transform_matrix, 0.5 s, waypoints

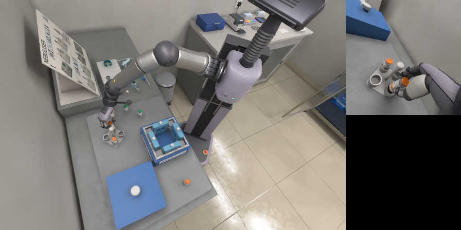R 438 -519 77, 4 17 -98, 96 -28 0, 16, tips 13 24 104, 20 52 105, 5 53 106, -9 36 46. Base. Camera 738 -199 806, -55 -5 -83, -31 94 15
matrix: 0.273 0.961 0.045 0.438 0.946 -0.276 0.168 -0.519 0.174 -0.004 -0.985 0.077; gripper: 0.016; thumb: 0.013 0.024 0.104; index: 0.020 0.052 0.105; middle: 0.005 0.053 0.106; ring: -0.009 0.036 0.046
base: 0.000 0.000 0.000

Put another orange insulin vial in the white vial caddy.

matrix: 0.272 0.961 0.050 0.439 0.952 -0.276 0.133 -0.519 0.142 0.011 -0.990 0.073; gripper: 0.002; thumb: 0.013 0.034 0.101; index: 0.019 0.049 0.104; middle: 0.005 0.045 0.103; ring: -0.009 0.036 0.047
